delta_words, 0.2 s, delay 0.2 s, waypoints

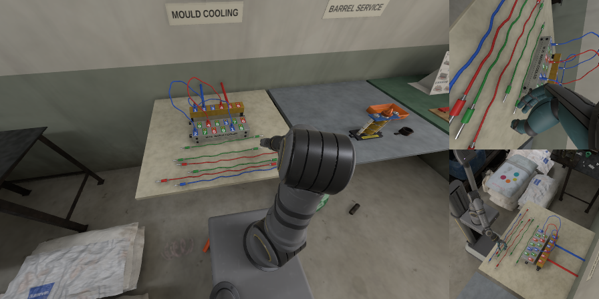R 225 568 478, 49 73 48, -81 18 55, 21, tips 13 22 105, 20 56 105, 6 56 105. Base. Head -9 52. Camera 675, 0 78 62, 100 0 0

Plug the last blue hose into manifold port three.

R right 55 down 21 near 22 tipnear 9 cw 14 tipleft 10 open 1t499500500i500500500m500501500 B500500500 E498498
